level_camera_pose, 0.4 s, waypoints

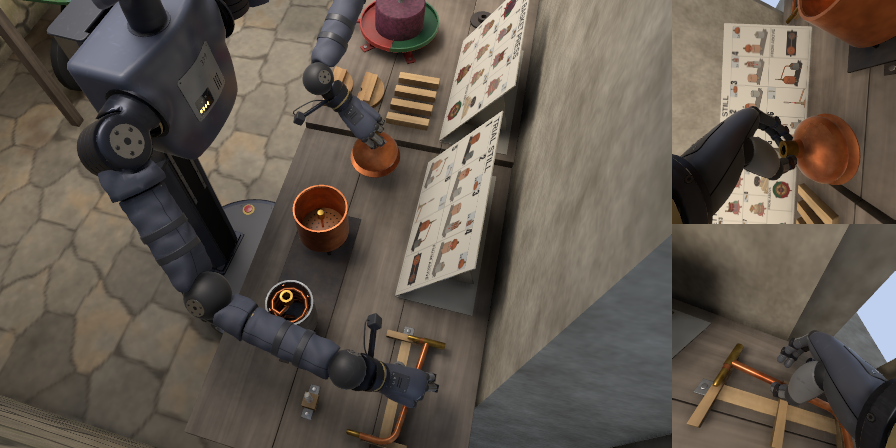R 110 1147 244, 22 94 24, 92 -12 -37, 32, tips 15 24 125, 24 70 125, 7 70 125, -10 40 66, -22 39 60. L 39 1049 827, 44 85 31, -53 -3 85, 20, tips 16 -28 124, 24 -63 125, 6 -63 125, -10 -42 56, -22 -42 51. Base. Camera 1217, -5 88 48, 100 6 0
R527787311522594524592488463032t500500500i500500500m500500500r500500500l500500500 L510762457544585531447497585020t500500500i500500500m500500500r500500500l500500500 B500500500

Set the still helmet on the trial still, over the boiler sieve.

Ri500500501 L502732433541589521473490596005t501481494i498511496m500508497
